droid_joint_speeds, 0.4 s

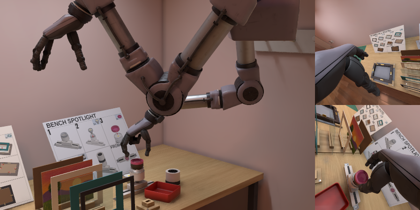R joints -15 15 100 18 -48 -4, 390 -345 159, -1 0 -100, 99 10 -1, 60, tips 15 10 124, 24 84 125, 5 84 125, -11 40 66, -27 38 60. L joints 28 -16 124 163 114 171, 511 93 533, 0 0 -100, -100 0 0, 96, tips 15 12 123, 26 -105 124, 5 -106 125, -16 -106 122, -40 -102 103. Torso joints 744. Base. Camera 119 1152 632, 12 -97 -19, -99 -13 -1

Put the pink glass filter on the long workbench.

[0.04, -0.05, -0.22, 0.01, 0.18, -0.10, 0.38, 0.000, 0.000, 0.000, 0.000, 0.000, 0.000, 0.000, 0.000, 0.000, 0.000, 0.000, 0.000, 0.000, 0.000, 0.000, 0.00, 0.00, 0.00, 0.00, 0.00, 0.00, 0.00, 0.000, 0.000, 0.000, 0.000, 0.000, 0.000, 0.000, 0.000, 0.000, 0.000, 0.000, 0.000, 0.000, 0.000, 0.000, 0.000, 0.000, 0.000, 0.000]
